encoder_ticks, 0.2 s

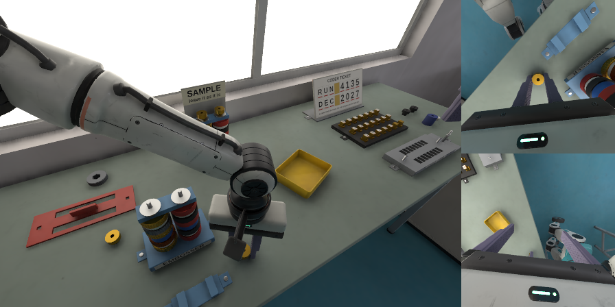R joints 158 68 -121 107 -58 115 -49, 327 -367 1172, 0 0 -100, -100 3 0, 128. L joints 112 -3 -120 101 109 -57 80, 346 -50 868, 0 0 -100, 22 98 0, 31. Torso joints 352. Base. Head -4 41. Camera 154 -6 1328, 75 -6 -66, -8 -100 0
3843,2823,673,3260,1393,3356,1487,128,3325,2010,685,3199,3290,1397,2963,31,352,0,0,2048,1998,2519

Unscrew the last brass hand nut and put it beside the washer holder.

3843,2823,674,3260,1394,3356,1487,128,3324,2009,685,3199,3289,1398,2964,42,352,0,0,2048,1998,2519
